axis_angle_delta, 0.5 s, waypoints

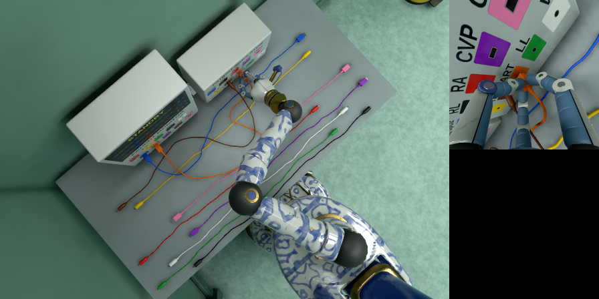R 672 -163 60, 82 0 -58, -58 1 -82, 8, tips 0 -7 142, 13 4 144, -14 6 144. Base. Camera 454 126 1274, 6 -5 -100, -66 -75 0

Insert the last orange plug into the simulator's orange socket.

position: 0.6 0.0 -0.1; rotation: 0.99 0.05 0.16 2.1; gripper: 0.0; thumb: 0.0 0.0 0.0; index: -2.2 -0.6 -1.3; middle: 2.1 -0.7 -1.2
base: 0.0 0.0 0.0
